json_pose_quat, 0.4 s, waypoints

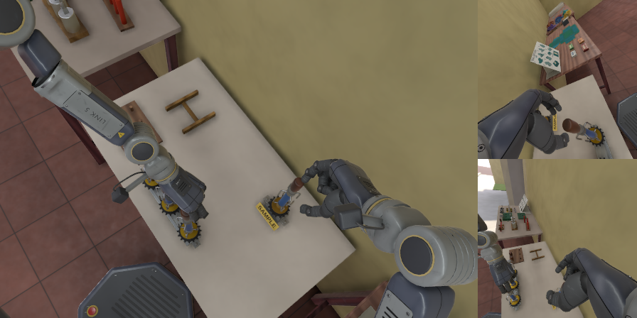R 475 -212 1391, -21 37 -90, 87 49 0, 24, tips 15 20 124, 15 74 125, 7 43 74, -10 40 66, -22 39 60. L 377 -8 1104, 0 0 -100, -2 100 0, 44, tips 15 -17 124, 24 -76 125, 6 -76 125, -10 -41 63, -22 -40 57. Base. Camera 232 -172 1946, 37 15 -92, 59 -80 10
{"right": {"position": [0.475, -0.212, 1.391], "rotation": [0.190, -0.492, -0.842, -0.112], "gripper": 0.024, "thumb": [0.015, 0.020, 0.124], "index": [0.015, 0.074, 0.125], "middle": [0.007, 0.043, 0.074], "ring": [-0.010, 0.040, 0.066], "little": [-0.022, 0.039, 0.060]}, "left": {"position": [0.377, -0.008, 1.104], "rotation": [0.002, -0.010, 1.000, 0.000], "gripper": 0.044, "thumb": [0.015, -0.017, 0.124], "index": [0.024, -0.076, 0.125], "middle": [0.006, -0.076, 0.125], "ring": [-0.010, -0.041, 0.063], "little": [-0.022, -0.040, 0.057]}, "base": [0.000, 0.000, 0.000]}

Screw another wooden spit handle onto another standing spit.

{"right": {"position": [0.476, -0.212, 1.391], "index": [0.015, 0.073, 0.125], "middle": [0.006, 0.044, 0.073], "little": [-0.021, 0.039, 0.059]}, "left": {"position": [0.377, -0.008, 1.109], "rotation": [0.001, -0.008, 1.000, 0.000], "index": [0.024, -0.077, 0.125], "ring": [-0.010, -0.041, 0.066], "little": [-0.022, -0.040, 0.059]}, "base": [0.000, 0.000, -0.001]}
